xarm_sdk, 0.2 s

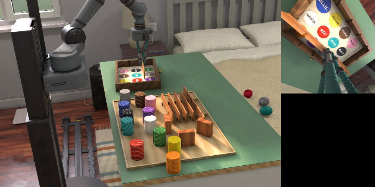R 475 256 92, -1 -3 -100, -99 11 0, 9. Base. Camera 156 -1715 861, 14 89 -44, 98 -18 -5
arm.set_servo_cartesian([474.9, 256.3, 92.0, 179.8, -1.5, -96.6])
arm.set_gripper_position(63)
base.move(0.0, 0.0, 0.0)

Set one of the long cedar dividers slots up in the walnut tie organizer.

arm.set_servo_cartesian([474.9, 256.3, 88.0, 180.4, -1.2, -96.6])
arm.set_gripper_position(0)
